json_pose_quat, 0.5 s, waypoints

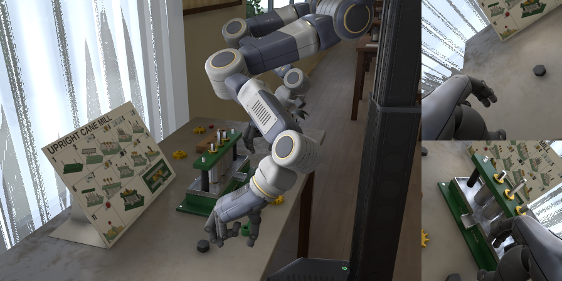R 273 35 124, 1 1 -100, 95 31 1, 45, tips 15 17 125, 23 77 125, 6 77 126, -10 40 66, -22 39 59. L 310 536 132, 0 0 -100, -100 1 0, 45, tips 14 -17 124, 24 -77 125, 6 -77 125, -10 -41 66, -21 -39 60. Base. Camera 241 1200 622, 15 -91 -37, -99 -15 -3
{"right": {"position": [0.273, 0.035, 0.124], "rotation": [0.001, 0.589, 0.808, 0.004], "gripper": 0.045, "thumb": [0.015, 0.017, 0.125], "index": [0.023, 0.077, 0.125], "middle": [0.006, 0.077, 0.126], "ring": [-0.010, 0.040, 0.066], "little": [-0.022, 0.039, 0.059]}, "left": {"position": [0.310, 0.536, 0.132], "rotation": [0.002, 0.703, -0.711, 0.000], "gripper": 0.045, "thumb": [0.014, -0.017, 0.124], "index": [0.024, -0.077, 0.125], "middle": [0.006, -0.077, 0.125], "ring": [-0.010, -0.041, 0.066], "little": [-0.021, -0.039, 0.060]}, "base": [0.000, 0.000, 0.000]}

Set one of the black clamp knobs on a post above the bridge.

{"right": {"position": [0.237, 0.020, 0.054], "rotation": [0.001, 0.592, 0.806, 0.003], "little": [-0.021, 0.039, 0.059]}, "left": {"thumb": [0.015, -0.017, 0.124], "index": [0.024, -0.077, 0.126], "middle": [0.007, -0.077, 0.125]}}
